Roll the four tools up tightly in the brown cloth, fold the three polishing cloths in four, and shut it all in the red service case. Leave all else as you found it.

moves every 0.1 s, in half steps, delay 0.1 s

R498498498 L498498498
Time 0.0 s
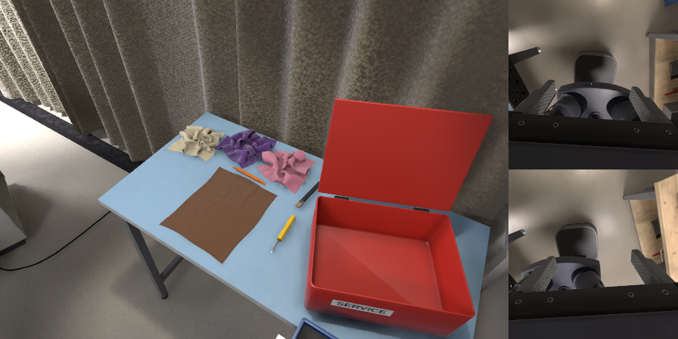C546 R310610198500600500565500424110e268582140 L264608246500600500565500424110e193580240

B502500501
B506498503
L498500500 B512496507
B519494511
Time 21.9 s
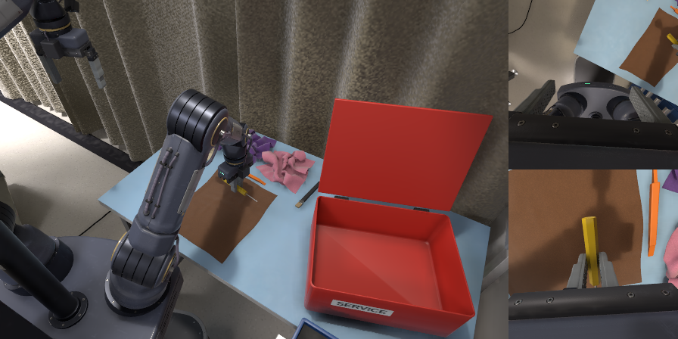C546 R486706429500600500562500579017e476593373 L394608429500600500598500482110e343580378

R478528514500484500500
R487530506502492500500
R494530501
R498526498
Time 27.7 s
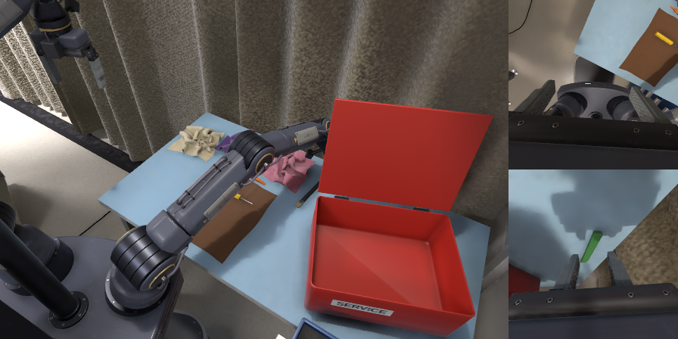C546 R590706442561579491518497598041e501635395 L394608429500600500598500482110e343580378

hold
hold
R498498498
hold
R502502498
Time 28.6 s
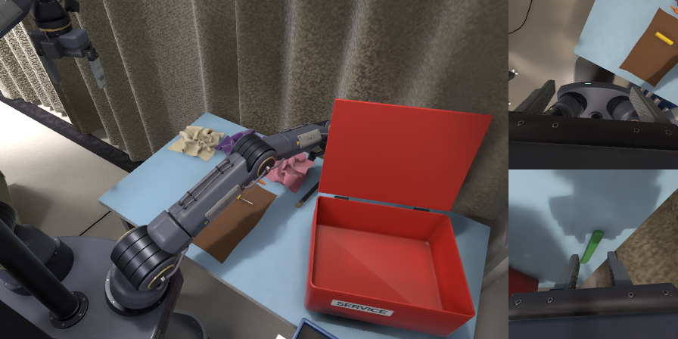C546 R591707442561579491518497598041e501637394 L394608429500600500598500482110e343580378

R506506497
R506506497
R506506497
R508504497502500500500
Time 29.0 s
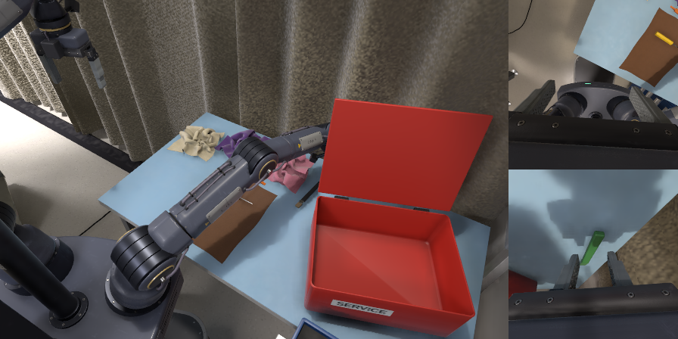C546 R593709441561579491518497598041e503640394 L394608429500600500598500482110e343580378

R507504495
R505506495
R504506497
R506506497
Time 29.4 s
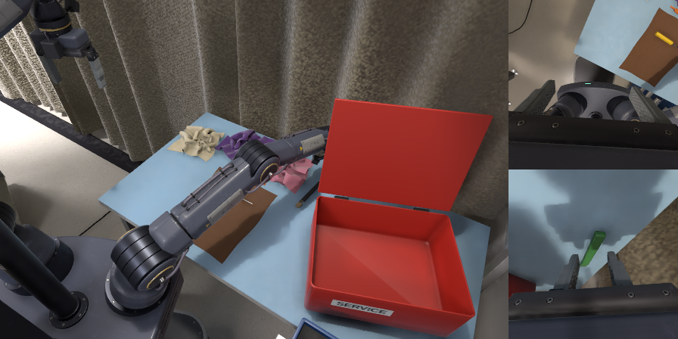C546 R595711441561579492518496598041e504643394 L394608429500600500598500482110e343580378

R506506497
R505508495
R503508495
R503508495
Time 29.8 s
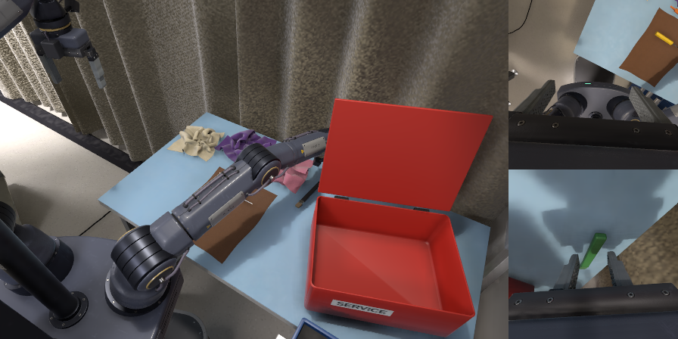C546 R596713440561579492518496598041e505645394 L394608429500600500598500482110e343580378

R502508498
R502506498
R500504498
R500502498
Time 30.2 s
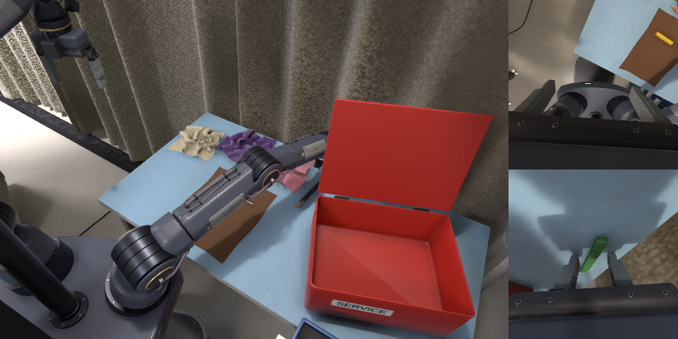C546 R597715440561579492518496598041e505648394 L394608429500600500598500482110e343580378

hold
hold
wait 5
R497496496500500500494
hold
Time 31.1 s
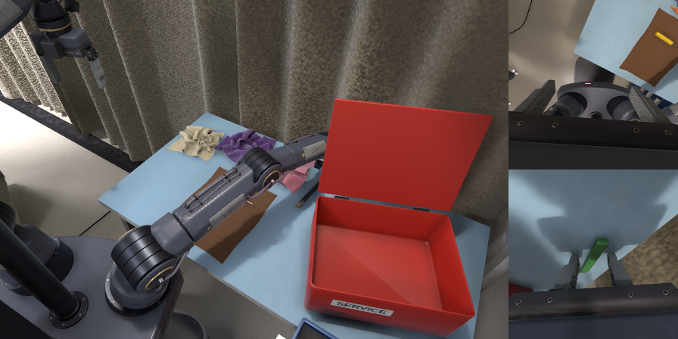C546 R597715440561579492518496598041e505648394 L394608429500600500598500482110e343580378

hold
hold
hold
R496496499500500500494
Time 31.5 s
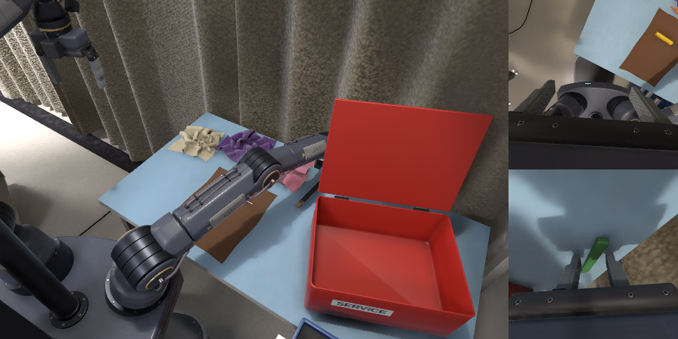C546 R597715440561579492518496598035e505648394 L394608429500600500598500482110e343580378

hold
R498496498500500498494
R498498498
R498498498500500500494
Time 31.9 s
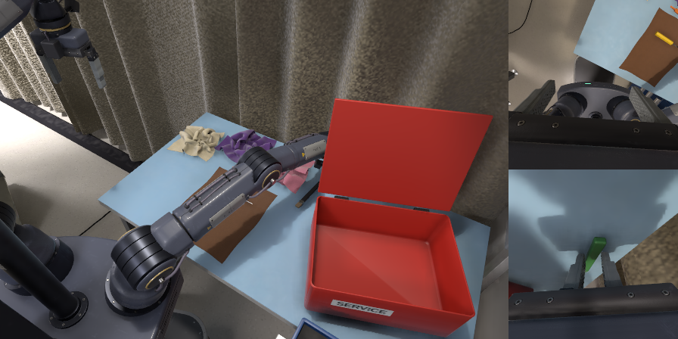C546 R597715440561579492518497598023e505648394 L394608429500600500598500482110e343580378

hold
R498498498500500500494
hold
hold
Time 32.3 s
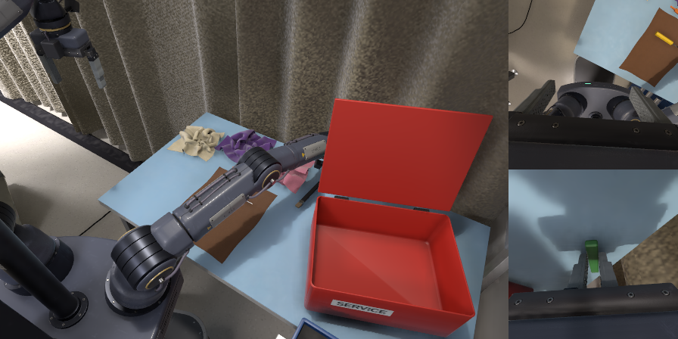C546 R597715440561579492518497598015e505648394 L394608429500600500598500482110e343580378

hold
R498498498502500500495
R498498498502500500504
hold
hold
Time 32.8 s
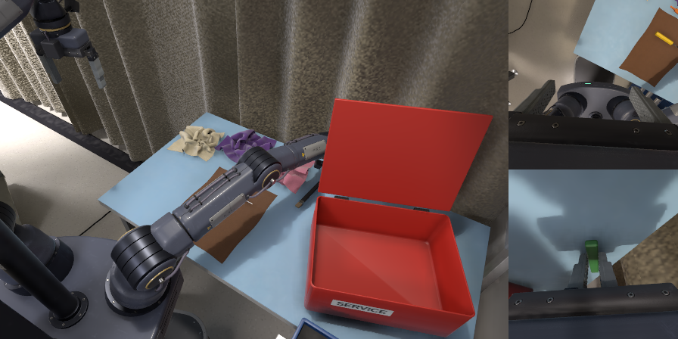C546 R597715440561579492518496598015e505647394 L394608429500600500598500482110e343580378

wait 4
R494494499
R492490499
R486480500
R480470501
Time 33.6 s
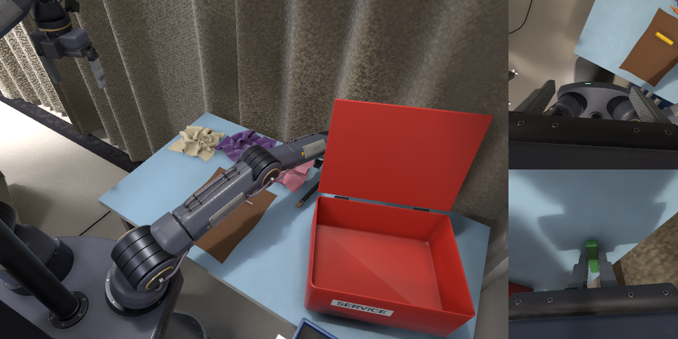C546 R596714441561579492518496598015e504645394 L394608429500600500598500482110e343580378

R472462505498500500500
R467460506
R457460510
R447462511
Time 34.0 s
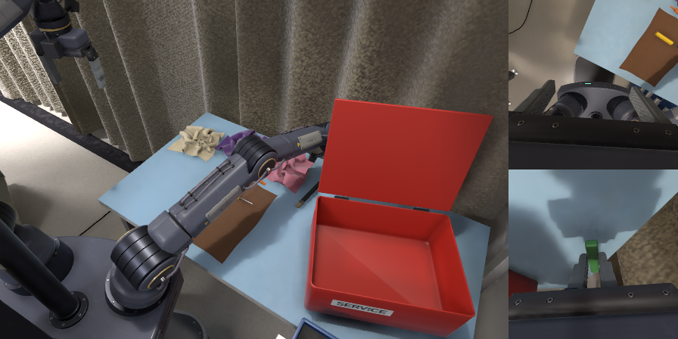C546 R591707442561579492518497598015e502638394 L394608429500600500598500482110e343580378

R436464515
R428466519
R422466520
R422470516500502500500
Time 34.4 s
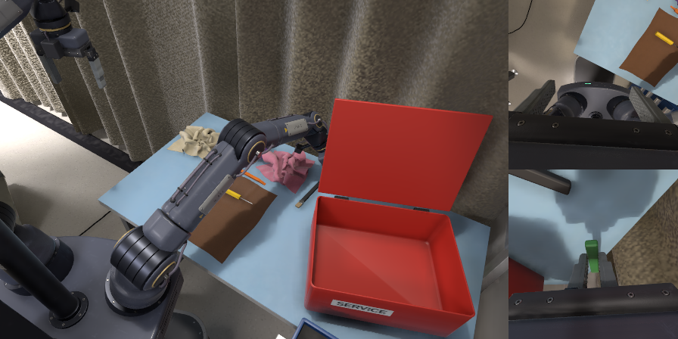C546 R576700446561579492517497598015e493624395 L394608429500600500598500482110e343580378

R419474510500504500500
R412478505498506500500
R409482500498510500500
R406486494498512500500
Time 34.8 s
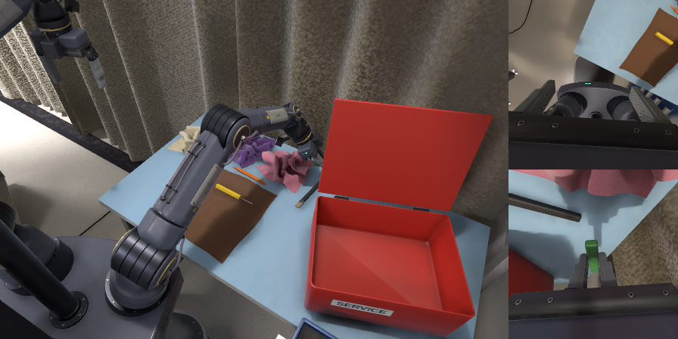C546 R558696448561579489521497598015e483614396 L394608429500600500598500482110e343580378

R403490491498512500500
R403490491496512503500
R401488491496512503500
R405490490498512500500
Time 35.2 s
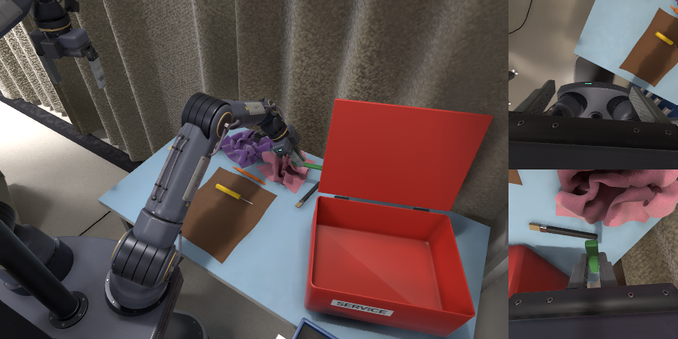C546 R541694446559579483529499596015e476609396 L394608429500600500598500482110e343580378

R405494488498512500500
R404496486498512500500
R409502481498512500500
R417508476498510500500
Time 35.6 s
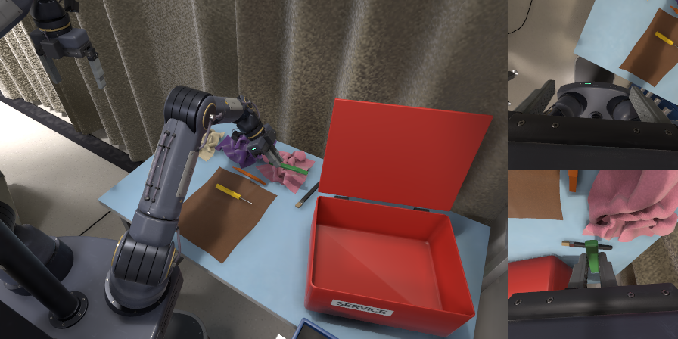C546 R522693444558579478536500593015e468604395 L394608429500600500598500482110e343580378

R418516472498508502500e462486501
R422520469500508500500e464488500
R421522467500508500500
R423522467500508500500
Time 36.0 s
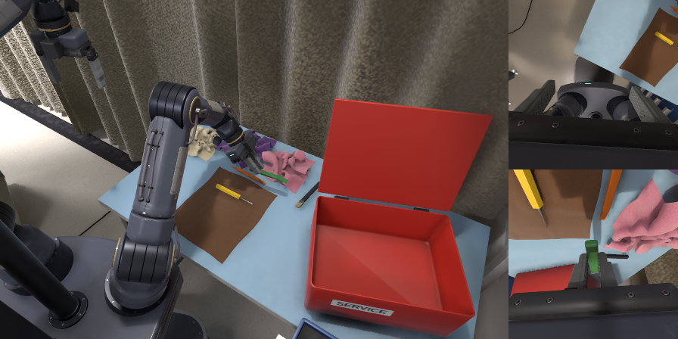C546 R504697438556578474542500591015e459600395 L394608429500600500598500482110e343580378

R425522468500506502500
R423522467500506500500
R423522467498506500500
R425522468498508500500
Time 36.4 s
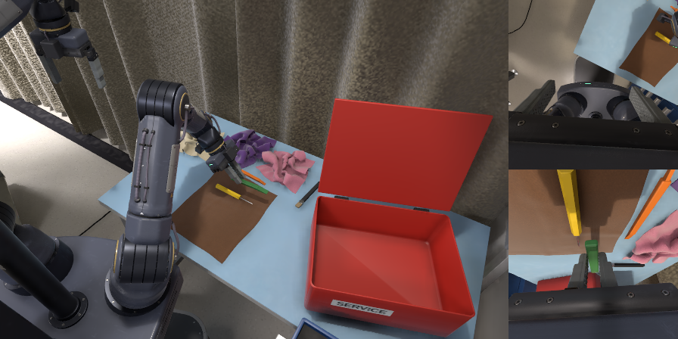C546 R488702431555579471546500589015e453598394 L394608429500600500598500482110e343580378

R432520471
R443516475500506500500
R458512481
R471508487
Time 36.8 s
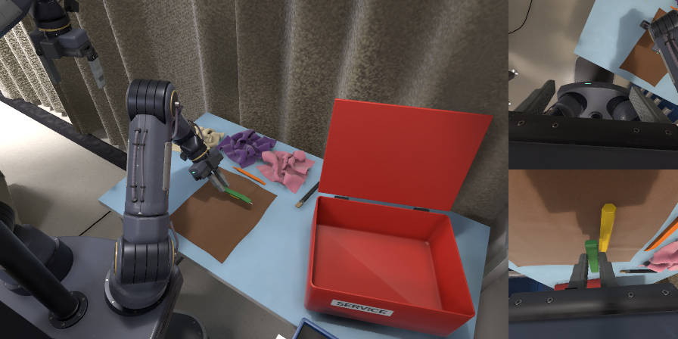C546 R476706426554578469550500587015e448599395 L394608429500600500598500482110e343580378

hold
R495500497
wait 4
R502498498
hold
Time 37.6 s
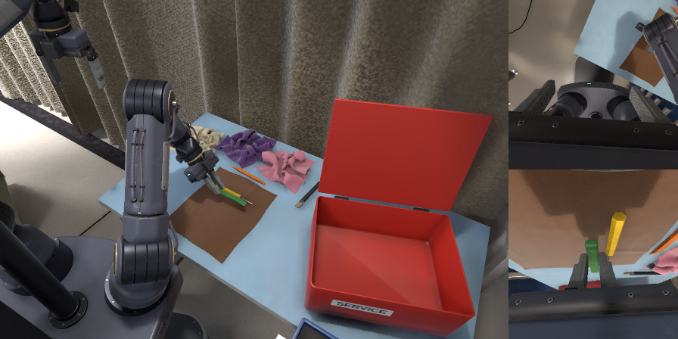C546 R475706426553579469550501587015e447599395 L394608429500600500598500482110e343580378

hold
hold
R500506500502502500500
R500514500502504500500
R500524500500504500500
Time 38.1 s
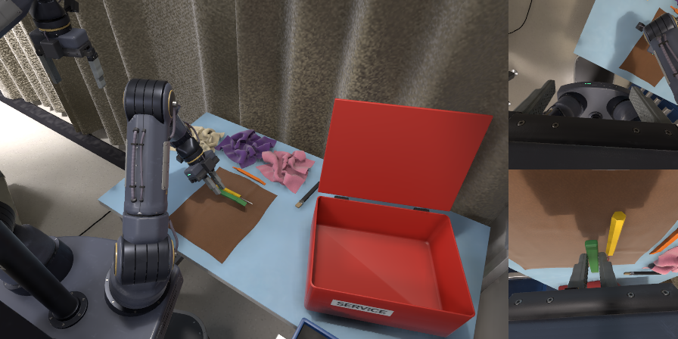C546 R475707426553579469551500586015e447599396 L394608429500600500598500482110e343580378

R500530500500504502500
R500528498502504502500
R500520498
R500512498
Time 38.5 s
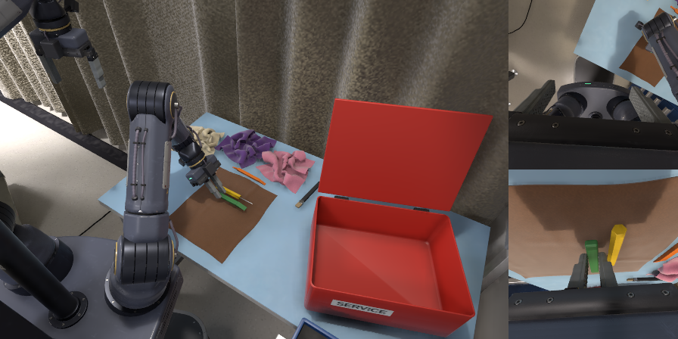C546 R475712426552579468553500585015e447602399 L394608429500600500598500482110e343580378

R500508498
hold
hold
hold
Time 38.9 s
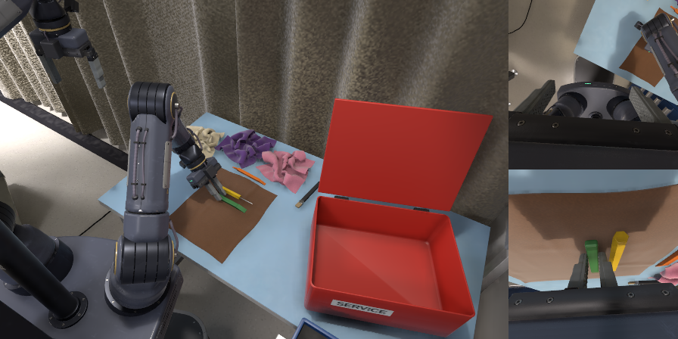C546 R475715426552579468553500585015e447603400 L394608429500600500598500482110e343580378

R500498500500500500510
R500498500500500500507
hold
hold
hold
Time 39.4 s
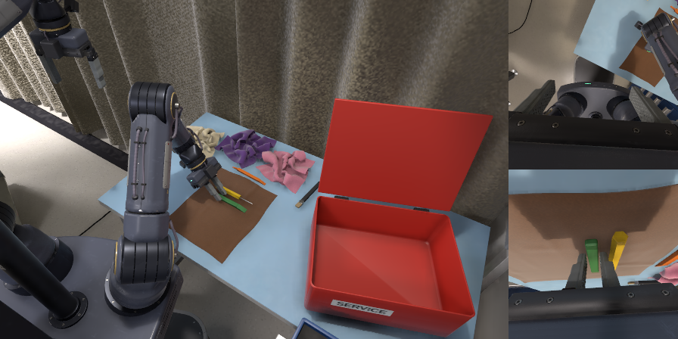C546 R475715426552579468553500585025e447603400 L394608429500600500598500482110e343580378

hold
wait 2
R498494498
R496488499
R494476499
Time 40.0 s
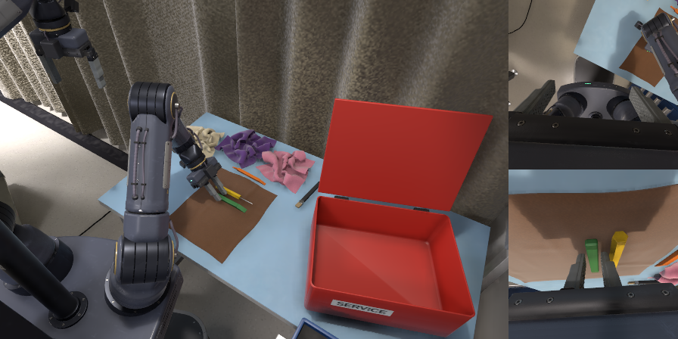C546 R475714426552579468553500585022e447603400 L394608429500600500598500482110e343580378

R494468501
R498462502502504500500
R506462501504508499503
R516468501510514500500
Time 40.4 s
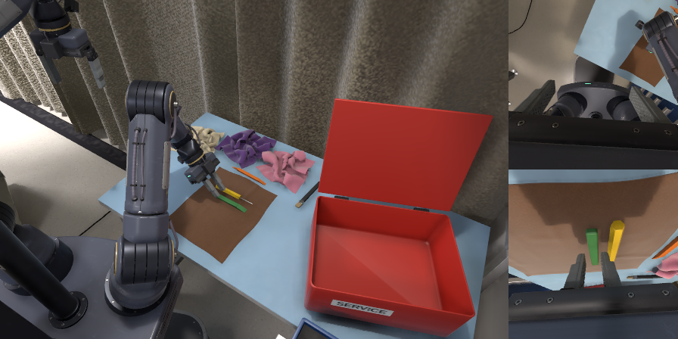C546 R474708427551580468555499584022e448599396 L394608429500600500598500482110e343580378

R527474501514518502500
R539480501519524503500
R545484500521528504500
R547486502521530504500
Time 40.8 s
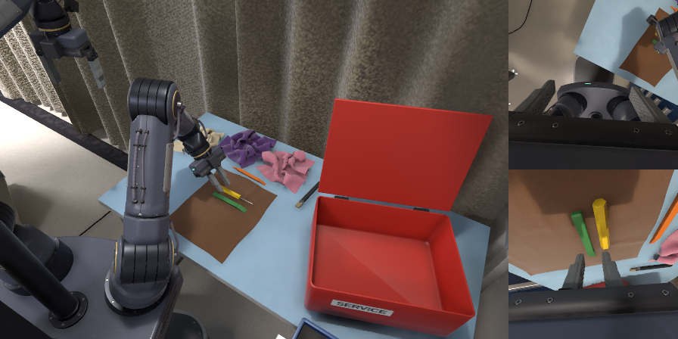C546 R480703427546584469566491575025e453596391 L394608429500600500598500482110e343580378

R549488502523530504503
R547488502523530504500
R547486502523530504500
R547486504523530504500
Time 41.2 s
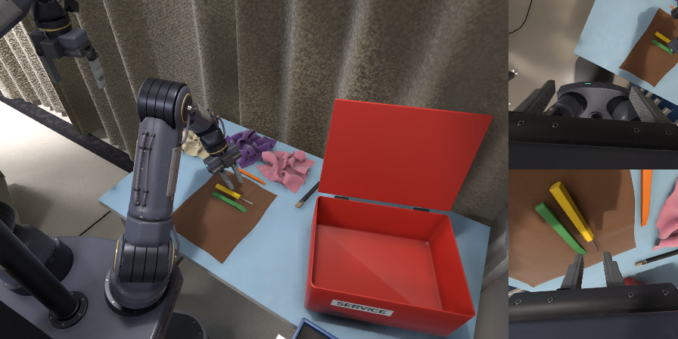C546 R489701428538589474579484559028e458594387 L394608429500600500598500482110e343580378

R547486504523530504500
R547486504523528504500
R547484504521528504503
R547484504523530504500
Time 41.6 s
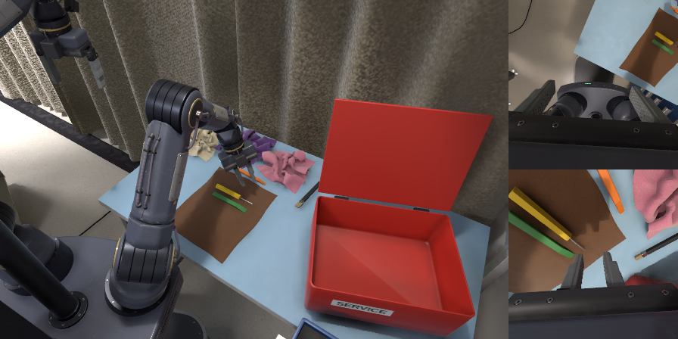C546 R501698429529594482591479535028e465592381 L394608429500600500598500482110e343580378

R545486504523528504504
R547486504523528502500
R549486504521530502500
R549492502519530503500
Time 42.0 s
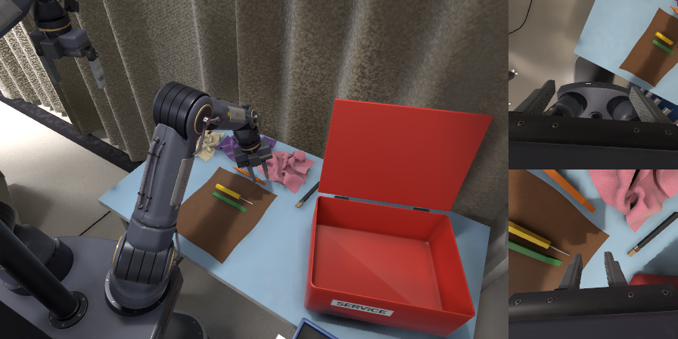C546 R510695430524597492597477512032e470592377 L394608429500600500598500482110e343580378

R551496503517532503500
R553504501513534504500
R555512501509536505500
R557518498505536505500
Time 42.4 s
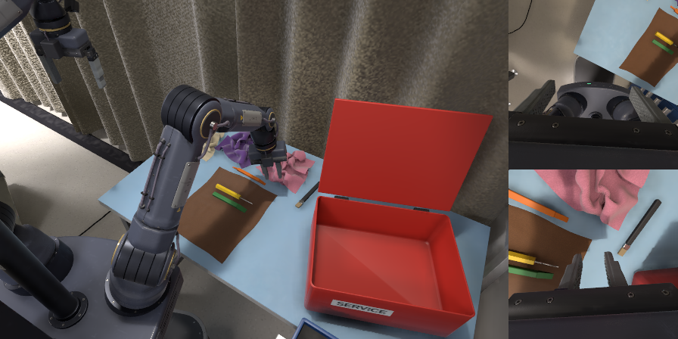C546 R522695431520598497597480487032e474595379 L394608429500600500598500482110e343580378

R555520499503536504500
R555522499503536504500
R555522499503536504500
R557522498503536504500
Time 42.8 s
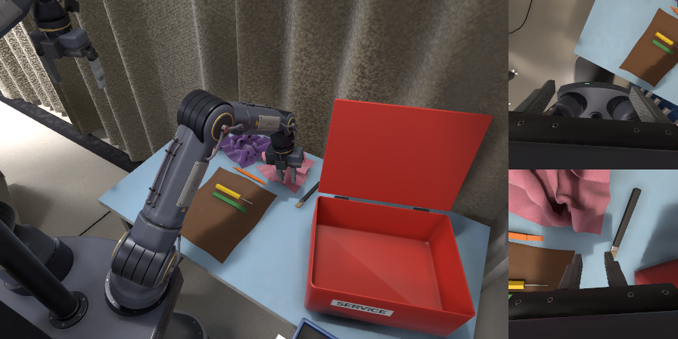C546 R533700431515599494591484462032e480602385 L394608429500600500598500482110e343580378

R554520497503536504500
R550518497503532504500
R542516499502528502500
R528510499500520502500
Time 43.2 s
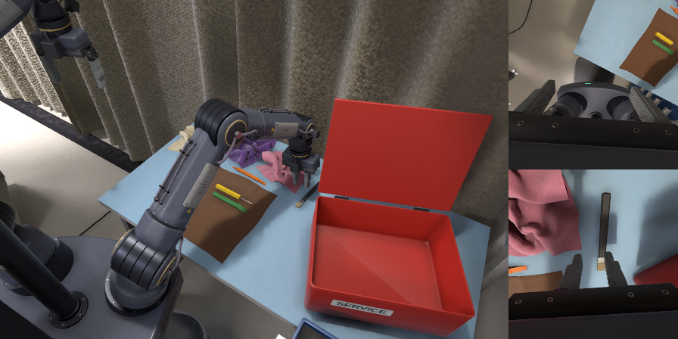C546 R544705431511599493580487441032e487610389 L394608429500600500598500482110e343580378

R516504499500512502500
R508500499
hold
R498498498
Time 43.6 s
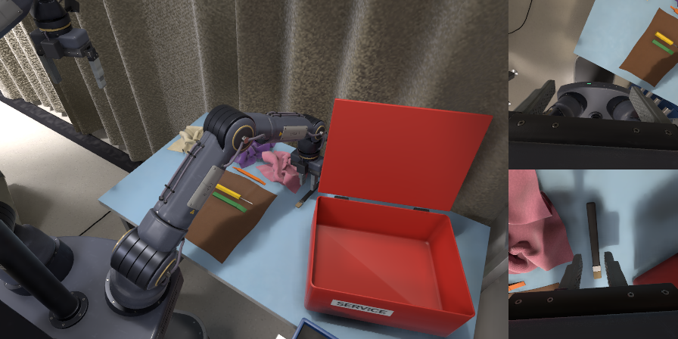C546 R548706431509599492575488435032e489613390 L394608429500600500598500482110e343580378

hold
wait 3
R496496499
hold
hold
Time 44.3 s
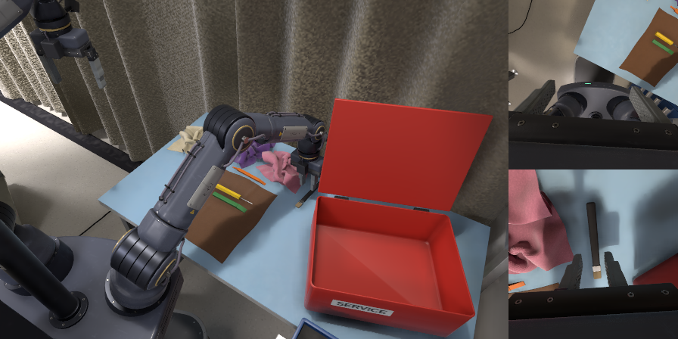C546 R548706431509599492575488435032e488613390 L394608429500600500598500482110e343580378

hold
R500506498
R501516496
R503530495
R505536495
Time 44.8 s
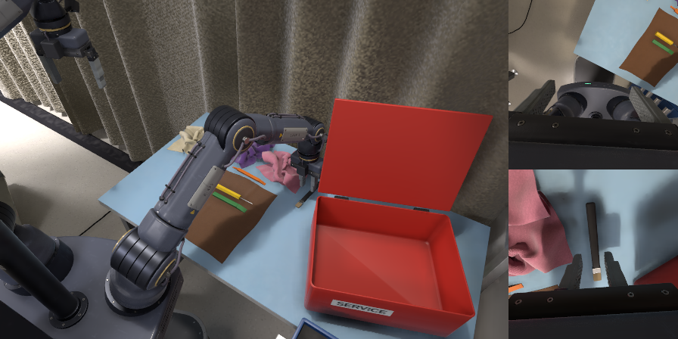C546 R548709431509599492575488435032e489614391 L394608429500600500598500482110e343580378

R505534495
R503526495
R501516496
R500508498
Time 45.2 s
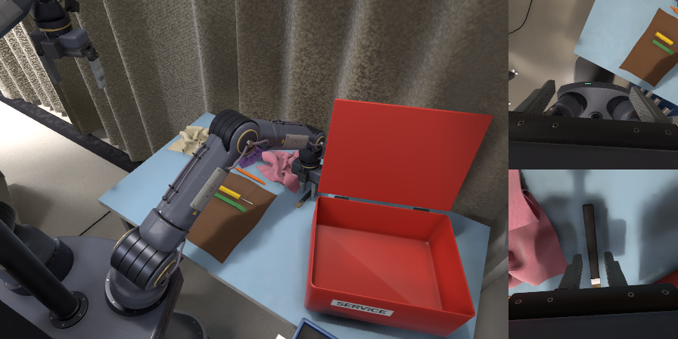C546 R549716430509599492575488435032e491617392 L394608429500600500598500482110e343580378

hold
hold
hold
R498498498500500498495
hold
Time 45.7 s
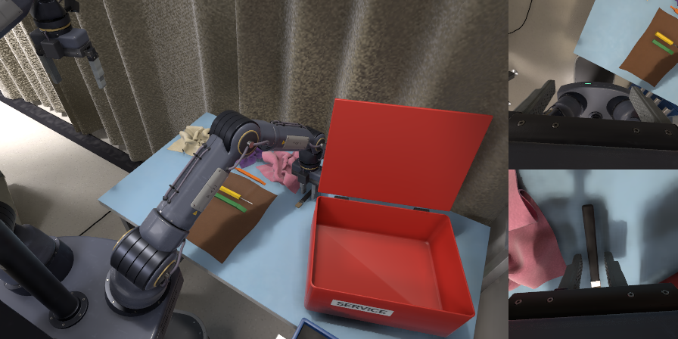C546 R550716430509599492575488435032e491618392 L394608429500600500598500482110e343580378

hold
hold
hold
R498498498502500500495
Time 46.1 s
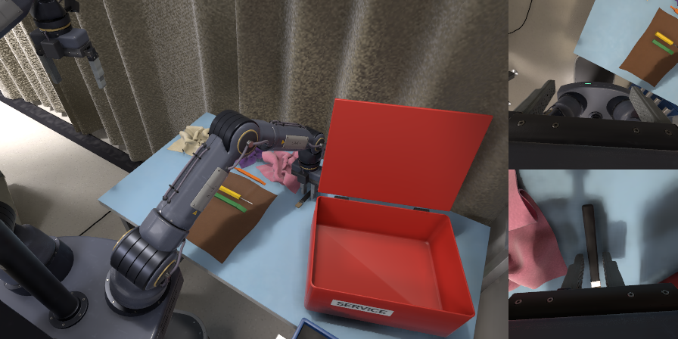C546 R550716430510599492575487435027e491618392 L394608429500600500598500482110e343580378

hold
R498496498500500500495
hold
R498498498500500500495
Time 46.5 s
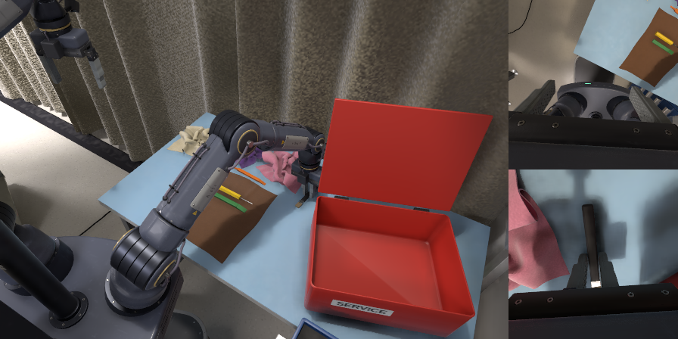C546 R550716430510599492575487435017e491618392 L394608429500600500598500482110e343580378

hold
R498498498500500500496
hold
R498498498500500500496
hold
R498498498500500500505
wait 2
R498492500
R498484500
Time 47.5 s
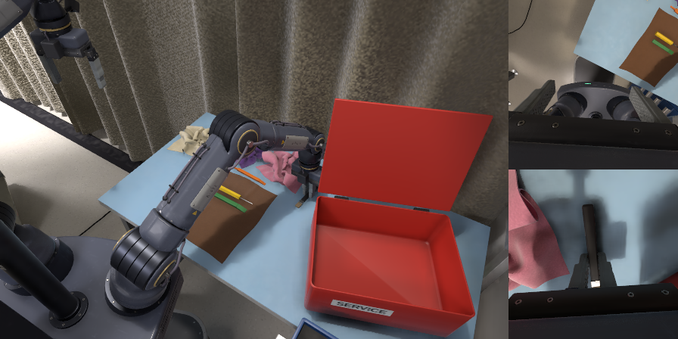C546 R549716430509599492575488435014e491618392 L394608429500600500598500482110e343580378

R496470501
R494460501
R488454500500496500500
R480452500500492500500
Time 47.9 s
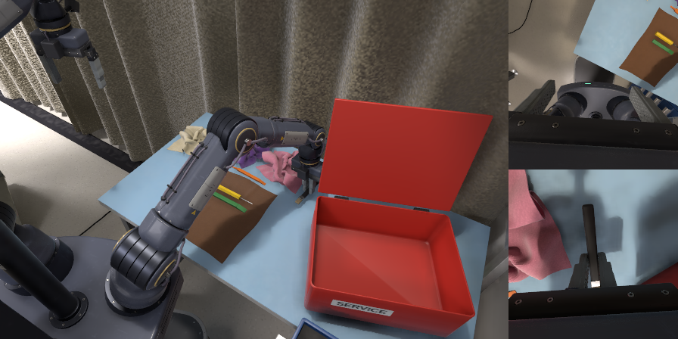C546 R549709430510599492576488436014e489614391 L394608429500600500598500482110e343580378

R465456498500486502500
R455464496500478502500e471460485
R442472494500470500500e466456480
R434476493500464500500
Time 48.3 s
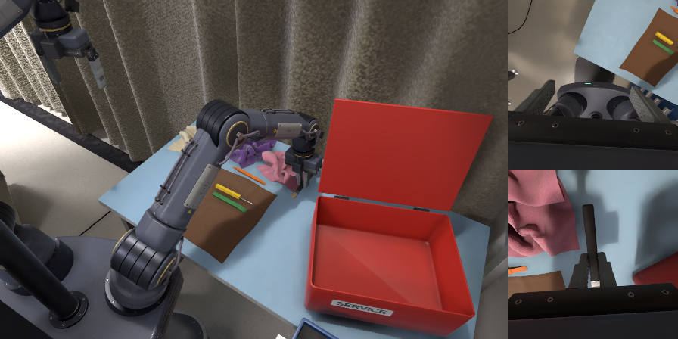C546 R540702430510599494584488448014e484605387 L394608429500600500598500482110e343580378

R430480492500462502500
R432480492500462502500
R430482492500462502500
R432484494500462502500
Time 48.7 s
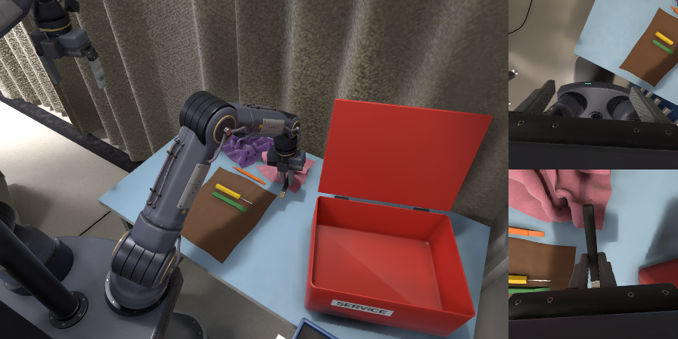C546 R526698429511599497595489472014e478597379 L394608429500600500598500482110e343580378

R438488493500464502500
R442492492498462502500
R446498491498462502500
R450504492498462502500
